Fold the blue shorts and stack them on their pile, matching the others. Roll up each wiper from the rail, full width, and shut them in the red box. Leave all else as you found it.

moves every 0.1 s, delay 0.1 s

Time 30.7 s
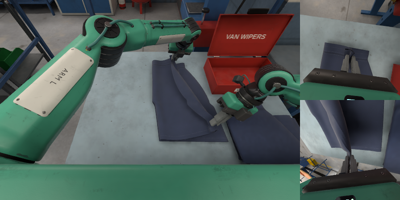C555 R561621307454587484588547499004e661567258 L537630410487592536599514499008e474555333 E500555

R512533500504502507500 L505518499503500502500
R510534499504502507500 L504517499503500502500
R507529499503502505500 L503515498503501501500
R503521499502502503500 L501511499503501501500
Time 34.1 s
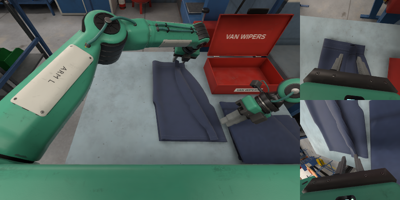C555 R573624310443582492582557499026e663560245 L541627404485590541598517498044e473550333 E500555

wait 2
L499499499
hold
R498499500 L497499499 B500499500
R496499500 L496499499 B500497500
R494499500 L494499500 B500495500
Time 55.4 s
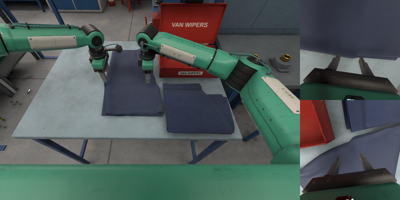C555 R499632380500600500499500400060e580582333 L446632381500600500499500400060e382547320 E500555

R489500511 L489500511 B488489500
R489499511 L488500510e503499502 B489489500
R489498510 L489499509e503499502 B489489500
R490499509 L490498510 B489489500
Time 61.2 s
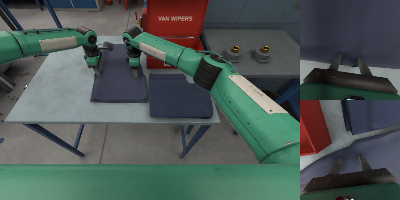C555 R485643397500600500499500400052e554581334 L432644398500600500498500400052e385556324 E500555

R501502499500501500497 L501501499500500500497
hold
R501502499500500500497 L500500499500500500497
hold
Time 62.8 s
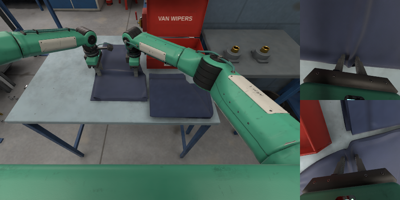C555 R484643397500600501498501400031e553581334 L432643398500600500498500400030e385556324 E500555

R502502499500500500497 L501501499500500500497
Re497503499 Le503499502
R501502499500500500497 L500501498500500500497
hold
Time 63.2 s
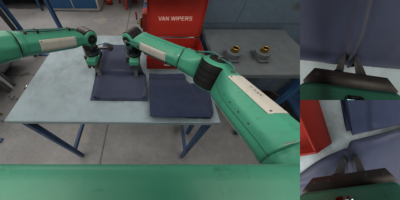C555 R485643397500600501498501400026e553582334 L432643398500600501498501400026e386555324 E500555

R501502498500500500497 L500501499500500500497
hold
R502502499500500500497 L500501499499500500497
hold
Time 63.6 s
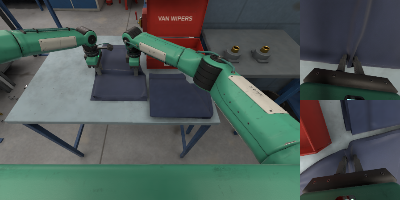C555 R484643397500600501498501400020e554582334 L432643398500600500498500400021e386555324 E500555

R501502499499500500497 L500501498500500501497
L500501498
R501502499500500500497 L500502499500500500497
hold
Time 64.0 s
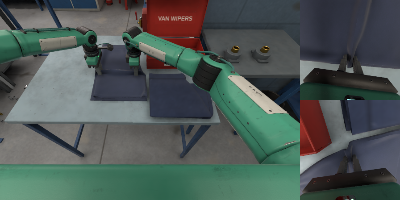C555 R484643397500600500498500400016e553582334 L432643398500600501498501400018e386555324 E500555

R502502499500500500497
hold
hold
hold
R501502498500500500493 L500501498500500501491
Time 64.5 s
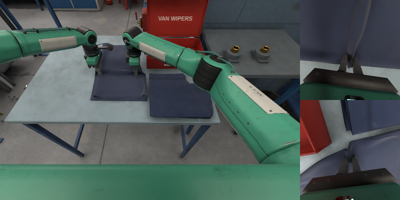C555 R484643397500600500498500400014e553582334 L432643398500600500498500400018e386555324 E500555

R501502498500500500493 L500501498500500501491
R502502499 L499502499500500500495
L499502499499500500495
hold
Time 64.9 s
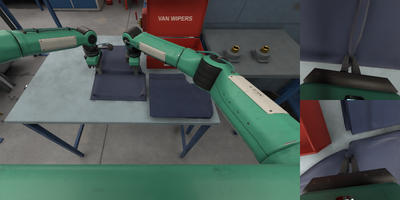C555 R484643397500600500498500400009e553582334 L433643398500600500498500400009e386555324 E500555

hold
hold
R502498499 L499498499
R502494499 L499494499
R502489499 L499488499
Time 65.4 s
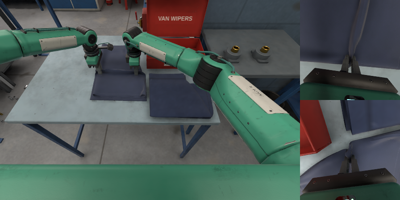C555 R484642397500600500498500400009e554581334 L433643398500600500498500400009e386554324 E500555

R502484499 L499483498
R502481498 L500480498
R502481498 L500480499
R502482499 L500481499
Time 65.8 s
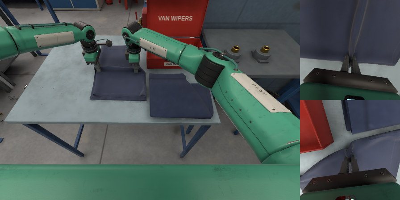C555 R485636397500600500498500400009e555578335 L432636398500600500498500400009e384551323 E500555

R502482500 L500482499e501490499
R502482499 L500481498
R502482498 L500481498
R502485499 L500484499
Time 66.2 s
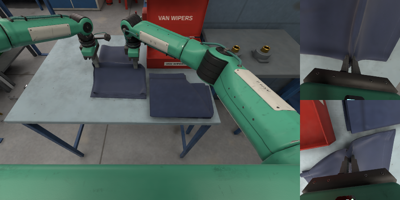C555 R485628397500600500498500400009e556574336 L432628398500600500498500400009e384547322 E500555

R502489499 L499489499
R502494499 L499494499
L500497499
hold
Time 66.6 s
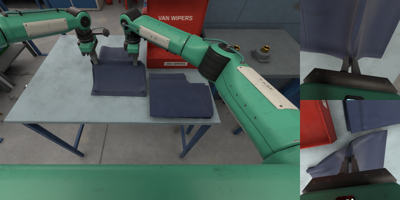C555 R485625397500600500498500400009e556573336 L432625398500600500498500400009e383546321 E500555

hold
hold
R502491498 L500490499
R502481498500500499500 L500479499
R502469498 L500468498
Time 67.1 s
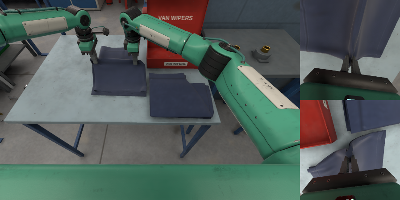C555 R485621397500600500498500400009e556571336 L432621398500600500498500400009e383544321 E500555

R501462498 L500461497e501483498
R501459498 L501459497e502481498
R502459498 L501459498
R502462498 L501462498
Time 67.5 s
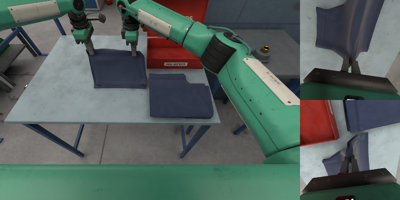C555 R485606397500600500498500400009e556563337 L432606397500600500498500400009e382537319 E500555

R501463498 L501462498
R501465498 L501464498
R501466497 L501465498501501501500e506484500
R501467497 L502467498
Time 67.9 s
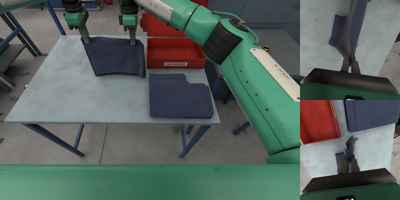C555 R485591396500600500498500400009e555555337 L433591397500600500498500400009e383531318 E500555

R502468498 L502467498
R502470498 L502469498
R502471498500499500500 L502470498
R505470498e495478498 L506470498
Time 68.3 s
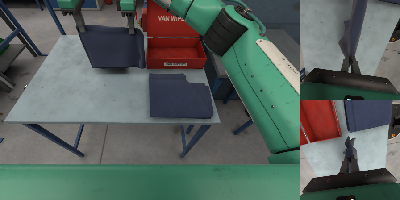C555 R485579396500600500498500400009e553547337 L433578397500600501498501400009e384526317 E500555

R512471498e503477498 L512470498
R522473499e514477498 L523473498
R530478499e523478498 L531478498
R534486499e528483498 L533487498
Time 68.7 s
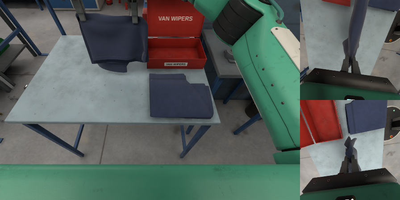C555 R492568396500600500499500400009e560538336 L441568397500600501498501400009e390521319 E500555

R532494498e526492499 L531495498
R530498498 L530499499e521497510
R530499498e525497498 L530499499500500500500e522497511
R532499498e526493497 L531498498e522498511
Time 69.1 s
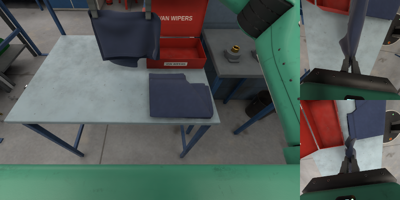C555 R505567396500600500499500400009e572535335 L454567397499600500498500400009e398519322 E500555

R533498499e525495496 L532499498e523500511
R533498499 L533499498e524500511
R533499499 L533500499e526501511
R534499499 L534499499e527501511
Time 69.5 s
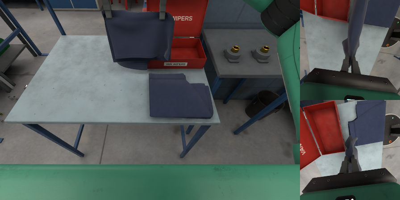C555 R518567396500600500499500400009e584533333 L467567397499600500498500400009e406518326 E500555

R535499499 L534500498e528502511
R535499499 L535499498e529501510
R535499498 L535500498e530501509
R536499499 L536499499
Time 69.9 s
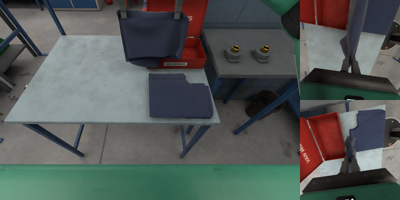C555 R533567396500600500499500400009e595534330 L482568396499600500498500400009e417518329 E500555

R537499499 L536500499
R537500499 L537500499
R537500499 L537500499
R538500500 L538500499e539504505
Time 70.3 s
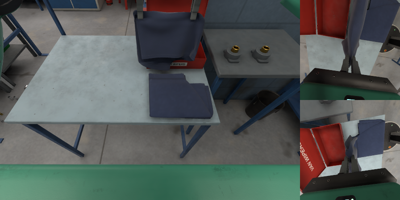C555 R549568396500600500499500400009e606536326 L497568397499600500498500400009e430519332 E500555

R538499500 L538501499e540504503
R532499499 L531500499e535505503
R523499499 L522500498e525506502
R510499499 L510500498e515503501
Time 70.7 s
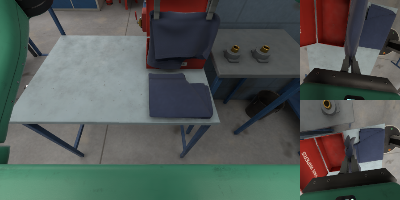C555 R562568396500600500499500400009e613537322 L511569397499600500498500400009e442520332 E500555

Le507503501
R498498498
L498498499
hold
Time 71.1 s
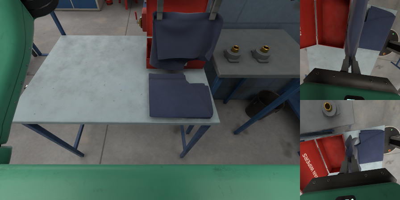C555 R563568396500600500499500400009e614537322 L512569397499600501498501400009e444520332 E500555

hold
hold
hold
R498498499 L497499498
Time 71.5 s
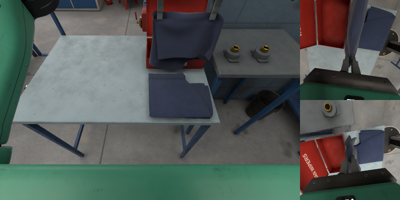C555 R563568396500600500499500400009e614537322 L512569397499600501498501400009e444520332 E500555

R497498498 L496499498
hold
L497498498
hold
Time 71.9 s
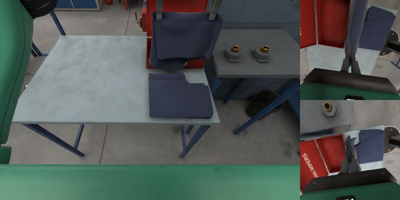C555 R563568396500600500499500400009e614537322 L511569397499600501498501400009e443520332 E500555

hold
hold
hold
hold
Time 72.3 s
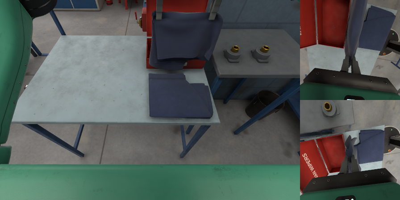C555 R563568396500600500499500400009e614537322 L511569397499600501498501400009e443520332 E500555

hold
hold
hold
hold
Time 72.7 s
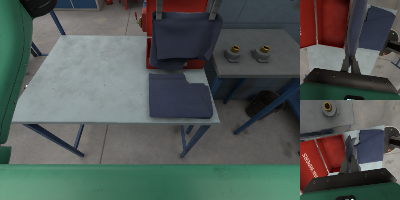C555 R563568396500600500499500400009e614537322 L511569397499600501498501400009e443520332 E500555

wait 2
R499503502 L499503502
R499509505 L499509505
R498516507 L498516507499500500500
R498519507501501500500 L498519507
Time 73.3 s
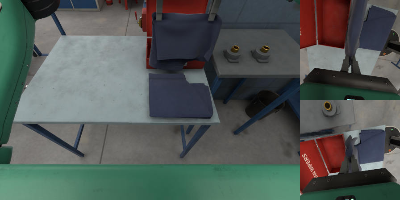C555 R563571398500600500499500400009e613539323 L511571398499600500498500400009e444523334 E500555

R499520502 L499520503
R500519496502500500500 L499518497502500500500
R499517490 L498517490e489505501
R498516486502500500500 L498516485502500499500e486502501
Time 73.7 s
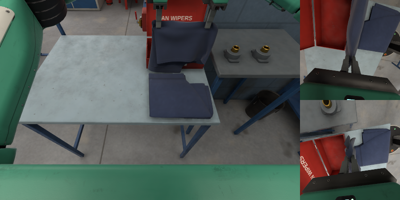C555 R563580398500600501498501400009e616543322 L511580399499600501498501400009e442526334 E500555

R499515482502500499500 L498515482502500499500e486501501
R499516480502500499500 L499516480502501500500
R500516478502500500500 L499515478502500500500
R500515476 L498515476502500500500
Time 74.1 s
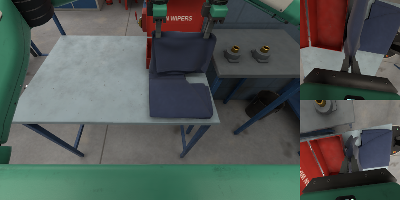C555 R562587391501600504498504400009e623547318 L511588392500600504498504400009e435526335 E500555

R499514476502500500500 L498515476
R498515476502500500500 L498516477502500500500
R499516479502500500500 L499516478502500500500e492502500
R500516480502500500500 L499515480502500500500e493500499
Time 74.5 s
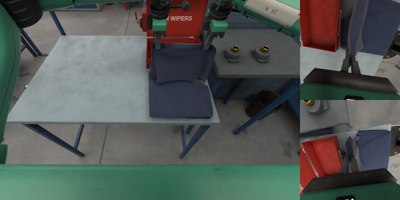C555 R562594382500600507498507400009e629550313 L511595383500600507498507400009e429526334 E500555

R499516481503500500500 L499515481502500500500e494500499
R499516481503500500500 L498516481503501500500
R499515482503500500500 L498516481504501500500
R499515481503500500500 L498516482503500500500
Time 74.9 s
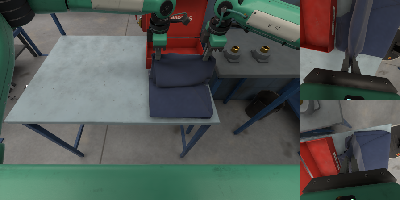C555 R562602374500599511498511401009e634554309 L510602375500599510498510401008e426526334 E500555

R499516481503500500500 L499516482503500500500
R500516482503500499500 L499516481503500500500
R499516481503500500500 L499516481503500500500
R499515481503500500500e508504491 L498515481503500500500e500500500
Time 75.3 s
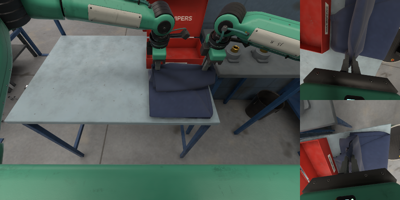C555 R562609367501599516498516401009e638557304 L510609367500599515498515401008e424527334 E500555

R499514481503500500500 L499515481503500500500
R499514481503500500500 L499514481504500500500
R499515480504500500500 L499515480504500500500
R500514480504500499500 L498514480504500500500
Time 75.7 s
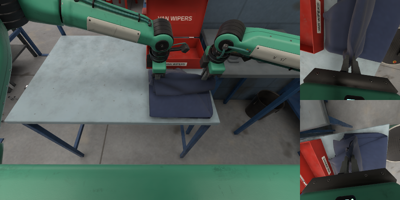C555 R562615359500598520498520402009e642559300 L510616360500598520498520402008e425527334 E500555

R499513480504500499500 L499514480504500500500
R499514481504500500500 L499514480504500500500
R500514481504501500500 L499514480504501500500
R499514480504500500500 L498514480504500500500e508501501
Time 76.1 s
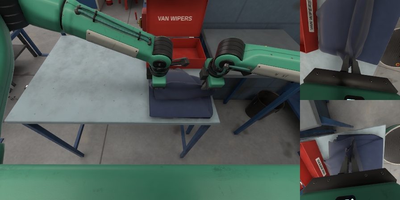C555 R562622351501597526498526404008e645562296 L510622352501597525498525403008e426528335 E500555

R499513479505500500500 L498513480505500500500
R499512479505500500500 L499511479505500500500
R499511478504500500500 L499511478504500500500
R499510478504500500500 L498511478504500500500
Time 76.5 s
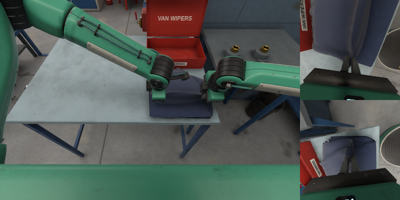C555 R561627343501595533498533405008e647566292 L510627343501595532498532405008e430528335 E500555

R499509478504500499500 L498509478504500500500
R499507478504500499500e504502494 L499508477504500501500
R500505481503500500500 L499506481504500501500
R500503486502500500500 L499504485
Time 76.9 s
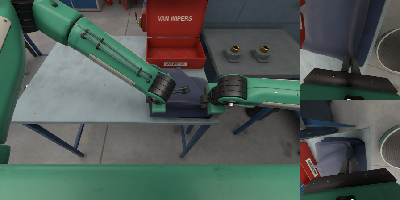C555 R561631334501593538499538407009e649567288 L510632334500593537498537407008e435530336 E500555

R499502492501500500500 L499502491501500500500
hold
R499500498
hold
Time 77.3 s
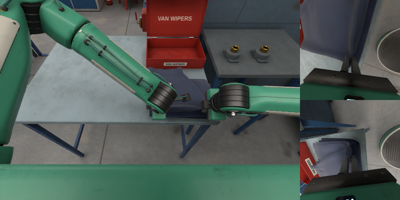C555 R561632331501592539498539408009e650568288 L510632332501592539498539408008e436531336 E500555

hold
R499499496499500500500 L499499497498500500500
R499498493497500499500 L498499495497500500500
R499498492496500499500 L498498494497500500500
R499498493496500500500 L499498493497500500500
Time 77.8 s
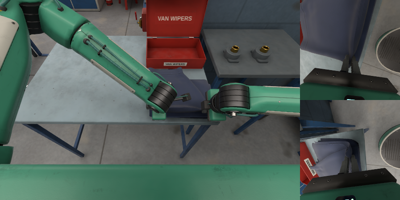C555 R561632330501593537499537407009e649568288 L509632331501593537498537407008e435531336 E500555

R500498493496500500500 L499499493497500500500
R500497493497500500500 L499499494497500500500e498499500
L499499496e499499500
Le500499500
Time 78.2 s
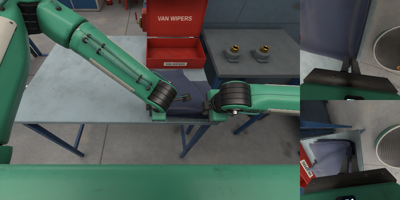C555 R561632327501595533498533406009e650567287 L509632329501594533498533406008e435530336 E500555

hold
R499499499
R499499499499500500540 L499499499499500500540
R499495498498500500540 L499496498498499500540
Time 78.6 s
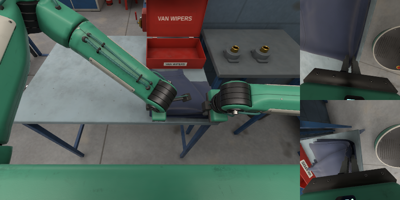C555 R561632327501595532498532405010e650567288 L509632328501594533498533406008e435530336 E500555

R499490498497500500531 L499492497496499500537
R499485497495500500500 L499485496494500500500
R499482495492500500500 L499481494492500500500
R499480493491500500500 L499479493491500500500
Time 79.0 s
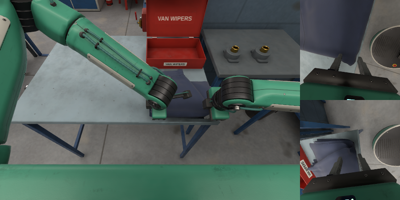C555 R561627327500596526498526404050e650564288 L509628327500597526499526403050e431528335 E500555

R499480493491500500500 L499479493491500500500
R500480495491500499500 L498480495491500500500
R501481496490500499500 L497481497490500500500e486496497
R505482499490500500500 L494482499491500500500e484498497
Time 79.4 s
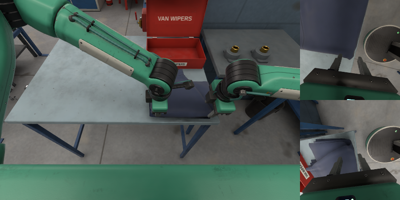C555 R561619325501599513498513401050e649560290 L509619325500599513499513401050e425525334 E500555

R509483501491500500500 L492483501491500500500e483499497
R509486501493500500500 L491486502493500500500
R507490501495500500500 L493490502495500500500
R504494501 L495494501
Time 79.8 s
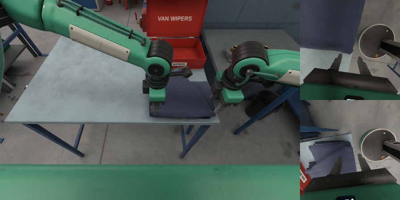C555 R565613325500600501498501400050e650558288 L506613326500600501499501400050e419525333 E500555

L498498500499500500500
R499499499500500500500
hold
L499499499
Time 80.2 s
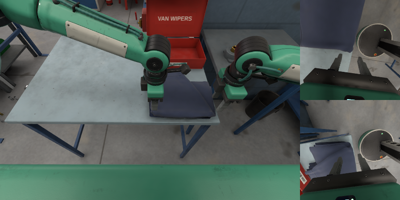C555 R566612325500600500498500400050e650558288 L506612326500600499499499400050e419525333 E500555

hold
R500500499
R500500500 L500500499
hold
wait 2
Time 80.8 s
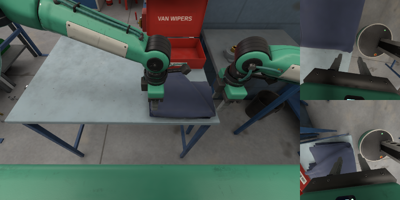C555 R566612326500600500498500400050e650558288 L506613326500600499499499400050e419525333 E500555

E503492
L499499499 E511468
E522435
E532405
E537390
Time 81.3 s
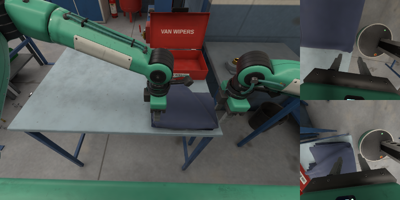C546 R570615320500600500493500400050e653560278 L511615324500600499494499400050e424528335 E503546

E536396
E527421
hold
hold
